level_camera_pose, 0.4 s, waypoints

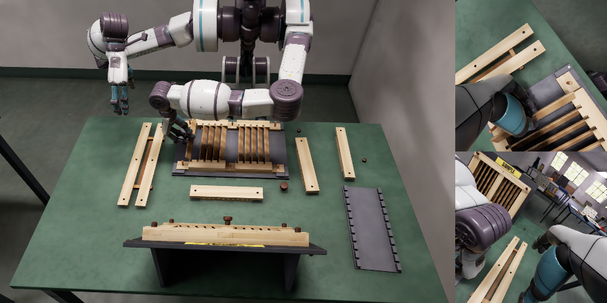R -376 776 920, -1 100 0, -3 0 -100, 119, tips 21 -14 152, 30 130 154, 6 130 155. L -165 991 919, 71 71 -3, 71 -71 -2, 0, tips 21 -48 153, 34 -69 155, 8 -69 154. Base. Camera 1055, 0 76 65, 100 0 0
R406694480499600500497500400119t500500500i500500500m500500500 L459748480571571497571429498000t500500500i500500500m500500500 B500500500

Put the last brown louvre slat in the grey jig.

L459748480569572496572431499000t502483494i498509497m499508497
